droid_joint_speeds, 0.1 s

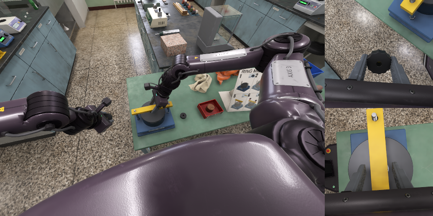R joints 93 51 -110 113 -48 6 -112, 440 -85 171, 5 46 -89, 99 -11 0, 50. L joints 114 49 -123 135 -58 -26 103, 430 147 219, 47 -10 -88, -82 -43 -39, 42. Torso joints 783. Base. Head -20 59. Camera 119 -24 698, 48 -18 -86, -35 -94 0

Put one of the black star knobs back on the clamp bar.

[0.21, 0.12, 0.13, 0.16, -0.22, 0.15, 0.13, 0.55, 0.00, 0.00, 0.00, 0.01, 0.00, 0.00, 0.01, 0.70, 0.001, 0.000, 0.000, 0.00, 0.00, 0.00]
